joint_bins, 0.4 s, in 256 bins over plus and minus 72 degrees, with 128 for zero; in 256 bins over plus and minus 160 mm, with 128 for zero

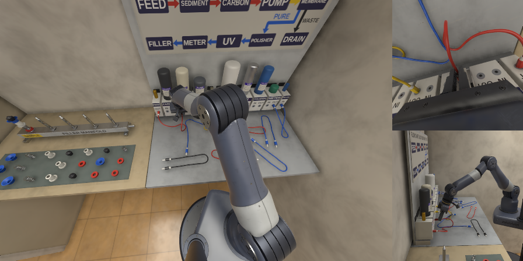R joints -51 53 61 -10 48 29, 479 478 83, 30 16 -94, -47 88 0, 8. Torso joints 503. Base. Head 23 54. Camera 6 183 678, 54 23 -81, 39 -92 0

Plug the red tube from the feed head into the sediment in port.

129 132 120 129 132 126 1 128 128 128 128 128 128
